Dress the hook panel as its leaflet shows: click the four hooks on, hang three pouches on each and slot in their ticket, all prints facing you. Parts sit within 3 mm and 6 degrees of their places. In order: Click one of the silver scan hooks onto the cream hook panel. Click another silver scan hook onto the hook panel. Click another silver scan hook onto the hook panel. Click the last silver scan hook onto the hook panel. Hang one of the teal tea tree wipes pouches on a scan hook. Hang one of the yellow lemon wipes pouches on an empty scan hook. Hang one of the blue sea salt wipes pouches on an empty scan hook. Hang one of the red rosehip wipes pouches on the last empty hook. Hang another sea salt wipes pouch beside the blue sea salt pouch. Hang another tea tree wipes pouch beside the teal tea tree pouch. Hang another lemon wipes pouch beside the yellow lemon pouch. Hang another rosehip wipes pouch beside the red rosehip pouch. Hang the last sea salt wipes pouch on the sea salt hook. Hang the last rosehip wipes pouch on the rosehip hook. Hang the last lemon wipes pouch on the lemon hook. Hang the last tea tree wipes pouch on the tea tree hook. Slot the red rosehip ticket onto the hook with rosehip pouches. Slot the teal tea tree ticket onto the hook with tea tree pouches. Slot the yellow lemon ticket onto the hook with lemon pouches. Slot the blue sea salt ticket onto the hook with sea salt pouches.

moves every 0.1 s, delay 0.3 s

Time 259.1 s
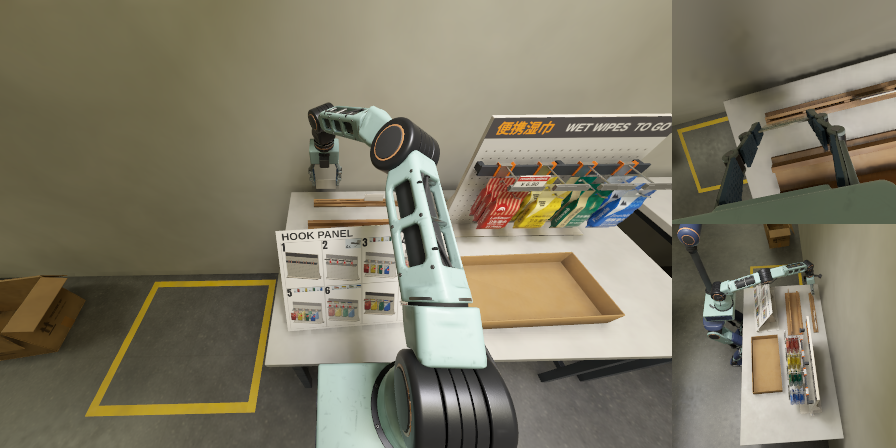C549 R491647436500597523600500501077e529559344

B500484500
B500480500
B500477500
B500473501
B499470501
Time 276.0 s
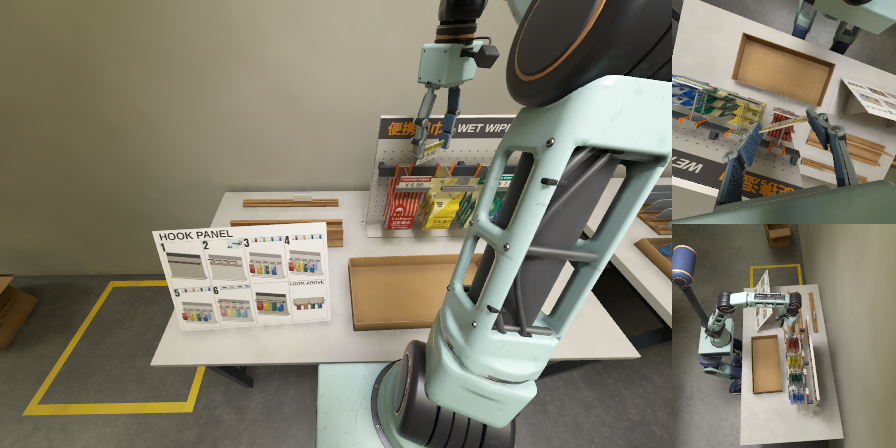C549 R557572372505598482414495449077e543509297

R523524507499516497500
R511518506500508498500
R504510503
R501503501
R500499500500500500500
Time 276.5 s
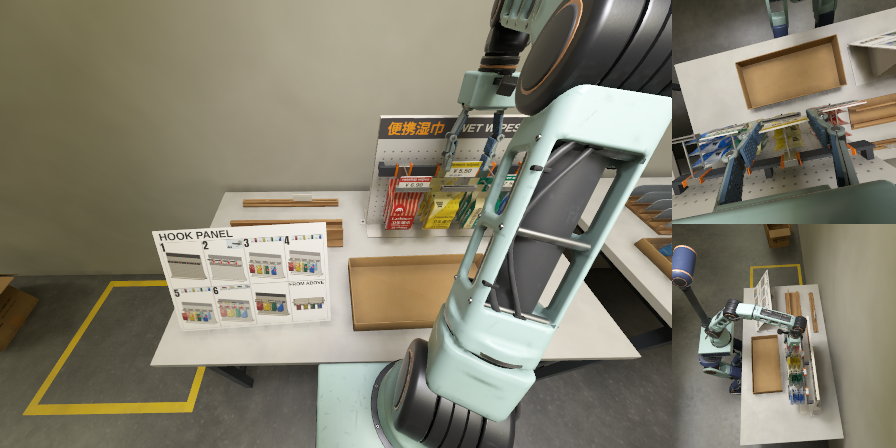C549 R578584373500597477400499497077e551514305

hold
R500500501
hold
hold
hold
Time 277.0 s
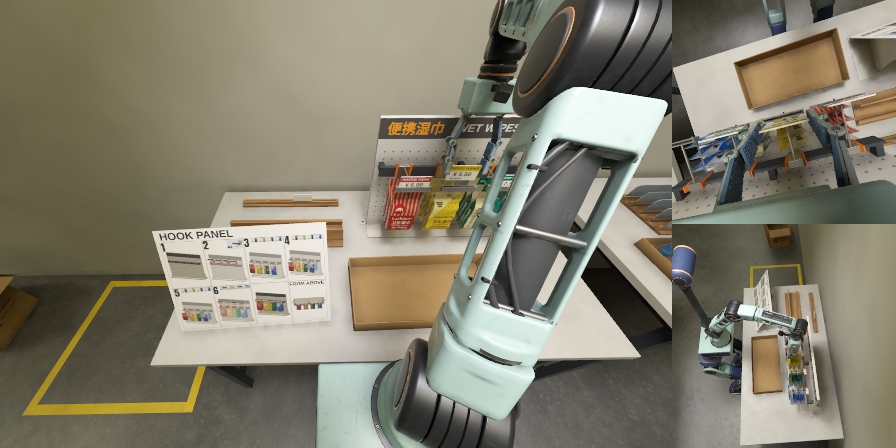C549 R579587374500597477400500500077e552515306

R501501499505500500500
R501501500510500500500
R501499499512500499500
R501500500510500499500
R501500500505500500500
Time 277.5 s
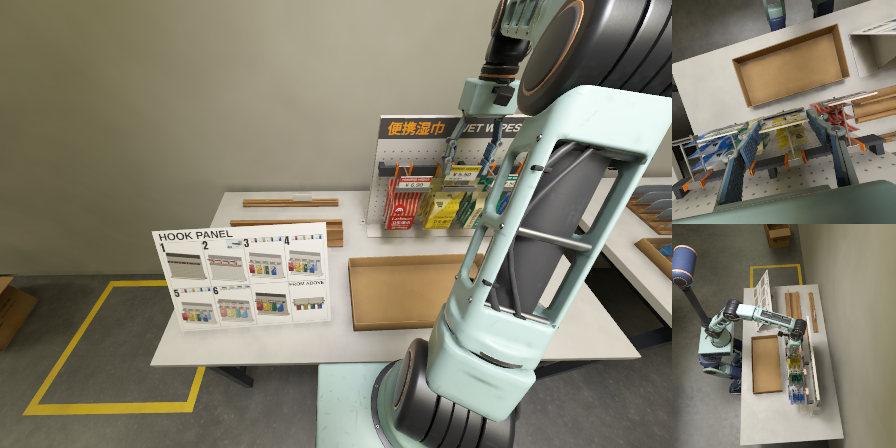C549 R579587374500598480400500499077e551514304

hold
hold
hold
hold
R500501499502500500500
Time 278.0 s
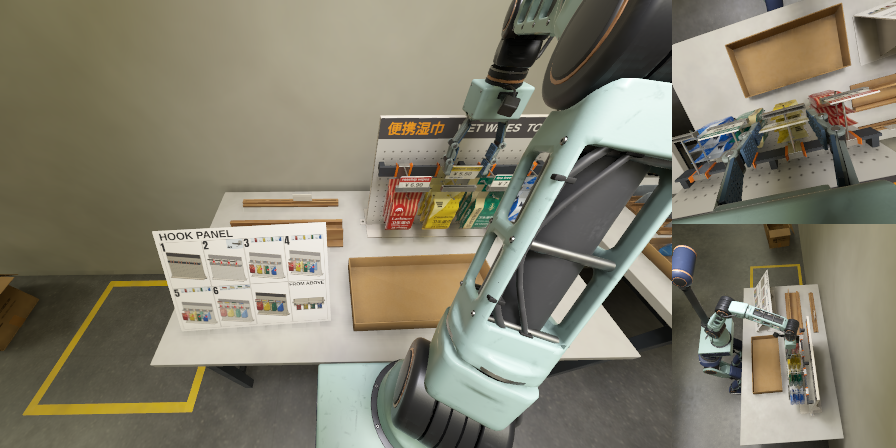C549 R580587374501600494400501499077e549509296

R500503498504500500500
R500503496506500501500
R500503496506500501500
R501503497505500500500
R500504499503500500500
R500505499
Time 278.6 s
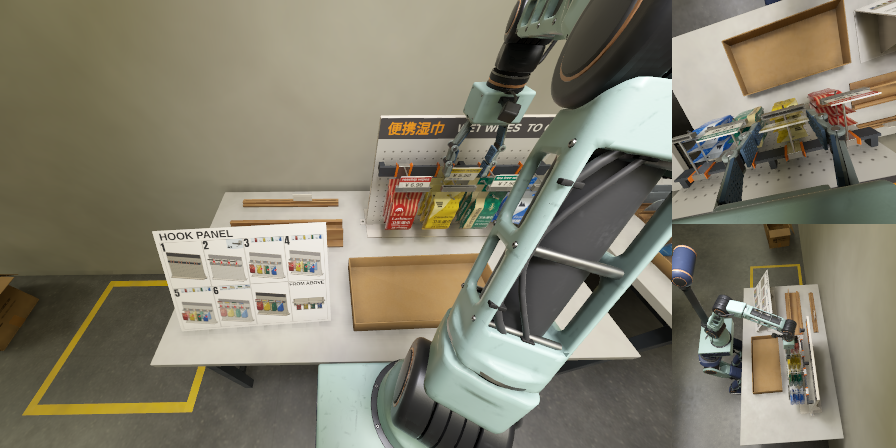C549 R580588373500600499400500499077e548507292

R501505499
R501505500
R500505500
R500505500501500500500
R500505500
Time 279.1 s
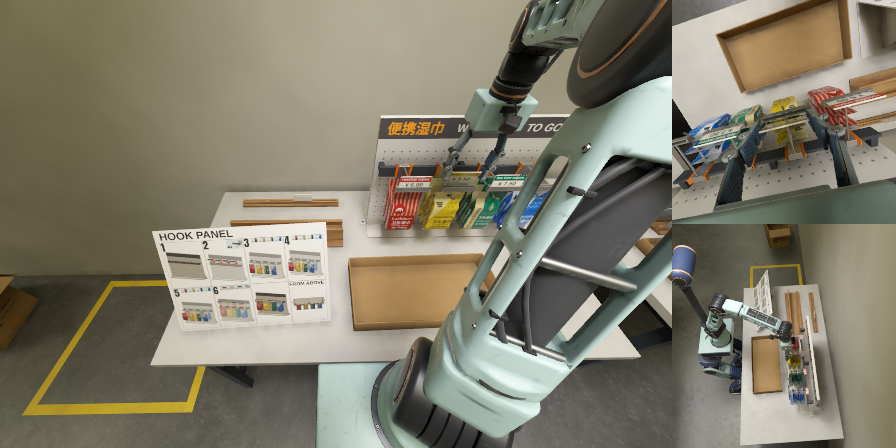C549 R580590372500600504400500499077e547506289

R500505500
R500506500
R500506500
R500500501
R500500501
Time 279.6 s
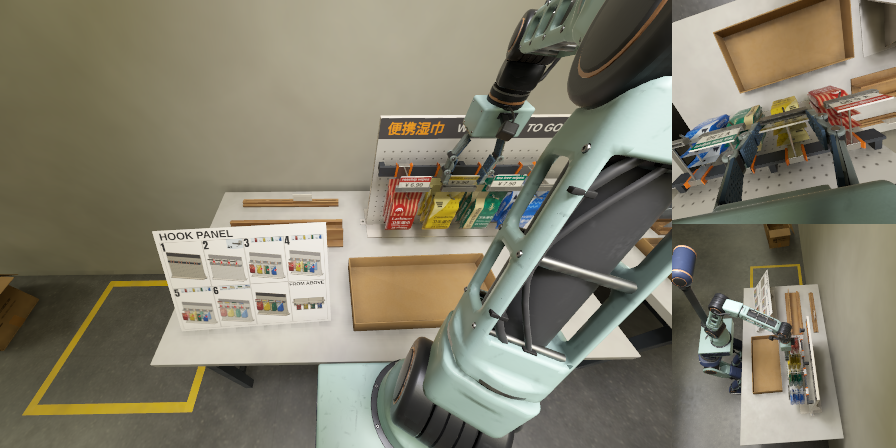C549 R580593372500600505400500499077e547506289

hold
hold
hold
hold
R500494500
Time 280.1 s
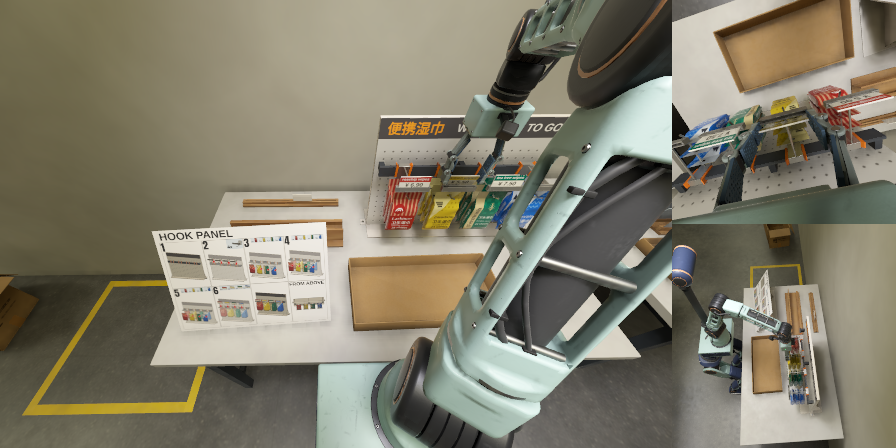C549 R580593372500600505400500499077e547506289

R500487500499500500500
R500486501497500500500
R500489502494500500500
R500494503489500500500
R500497504485500500500
R500499505485500500500
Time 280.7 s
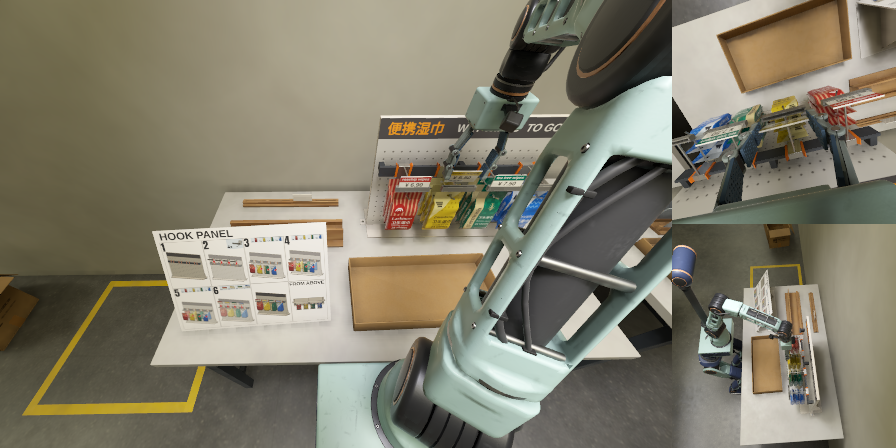C549 R580589372500600503400500499077e547506290

R500500504487499500500
R500500502492500500500
R500500501
R500499499500500500500
hold
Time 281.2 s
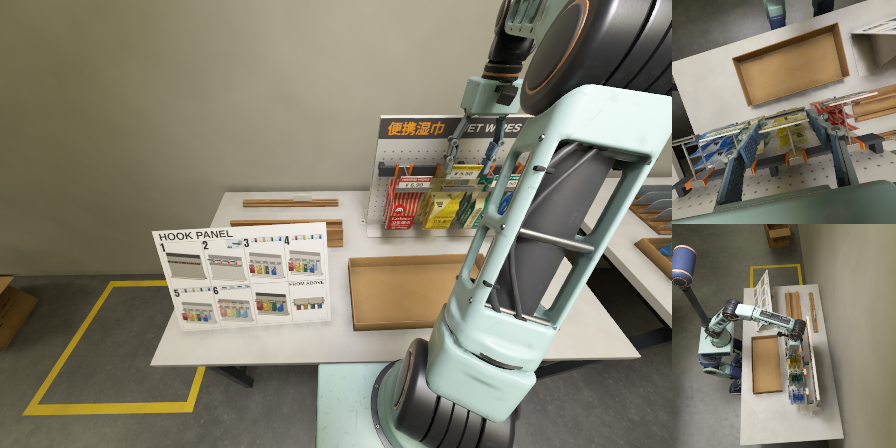C549 R580587374500598481400500499077e552515305

hold
hold
R500501499
R500503497499500500500
R500504496499500499500
R500504496499500499500
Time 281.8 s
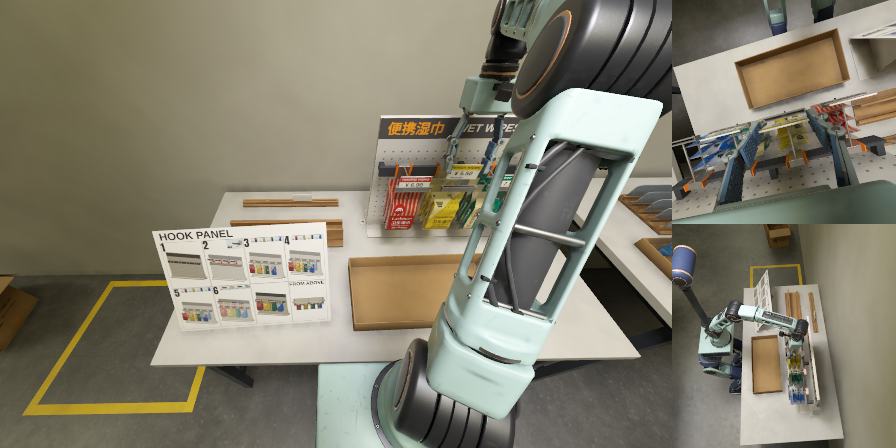C549 R580587374500597477400500499077e552516307

R500504496499500499500
R500504497
R500505498499499500500
R500505499
R500506500
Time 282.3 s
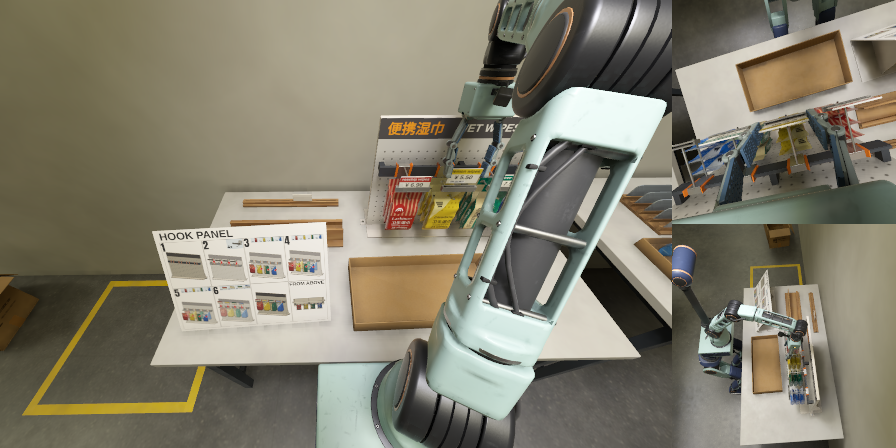C549 R580588372501597475400501499077e552515306

R500505500
R500507500
R500509500
R500499500
hold
